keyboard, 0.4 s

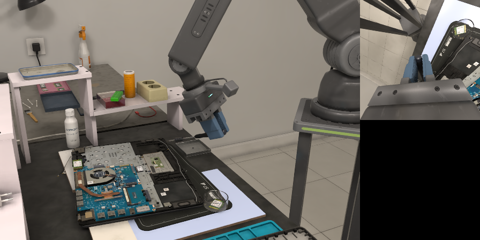R 86 348 821, 45 89 -10, -56 19 -81, 15. Camera 477, 0 36 93, 100 0 0

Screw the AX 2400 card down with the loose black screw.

> d16 r33 w64 k7 q21 l14 x3
